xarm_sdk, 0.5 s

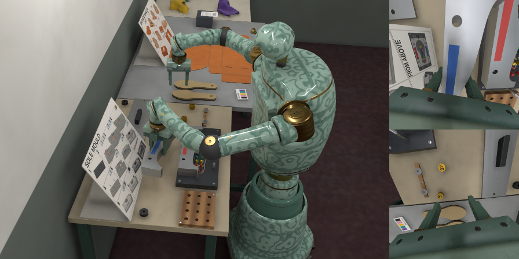R 435 -380 169, 0 0 -100, 100 -10 0, 65. L 559 19 92, 0 1 -100, -87 49 0, 48. Base. Camera 632 1392 1262, -13 -78 -61, -99 13 4
right.set_servo_cartesian([435.4, -379.9, 169.1, -180.0, -0.1, 84.5])
right.set_gripper_position(503)
left.set_servo_cartesian([558.9, 18.8, 92.1, 179.9, 0.5, -119.5])
left.set_gripper_position(369)
base.move(0.0, 0.0, 0.0)

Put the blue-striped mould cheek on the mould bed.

right.set_servo_cartesian([434.5, -379.7, 169.3, -180.0, -0.1, 84.5])
left.set_servo_cartesian([533.7, -11.2, 116.3, 180.1, 0.5, -137.5])
left.set_gripper_position(292)
base.move(0.2, -0.1, 0.0)
